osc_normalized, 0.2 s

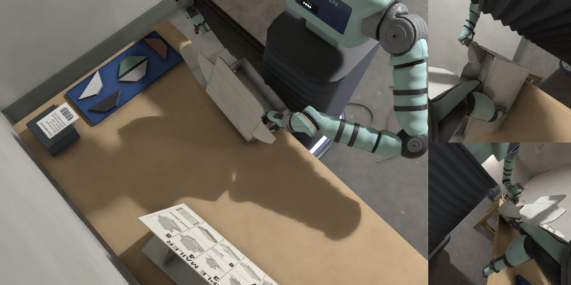R 261 -341 834, 7 29 -95, 22 93 30, 81, tips 11 8 106, 23 120 81, 4 129 86. L 383 79 826, 37 -9 -93, 13 99 -4, 5, tips 12 -39 103, 17 -57 105, 4 -57 104. Base. Camera 978 390 2194, -30 -27 -92, -69 73 1

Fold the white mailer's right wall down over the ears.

[0.009, 0.007, 0.011, 0.000, 0.000, 0.000, -1.00, 0.000, 0.000, 0.000, 0.000, 0.000, 0.000, 0.000, 0.000, 0.000, 0.000, 0.000, 0.000, 0.000, 0.000, 0.000, 1.00, -0.001, -0.005, -0.009, 0.000, 0.000, 0.000, 0.000, 0.008, -0.006, 0.000, 0.000, 0.000]
